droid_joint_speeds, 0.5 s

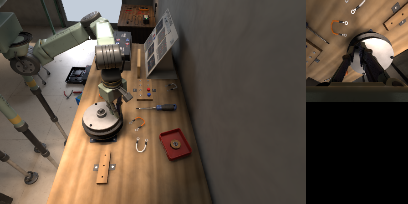R joints -11 113 81 93 67 97 -34, 620 -325 118, 0 0 -100, -78 -63 0, 14. Torso joints 595. Camera 649 -766 636, 18 66 -73, 98 -19 7

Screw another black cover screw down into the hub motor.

[0.03, 0.02, 0.03, -0.02, -0.02, -0.01, -2.24, 0.88, 0.000]
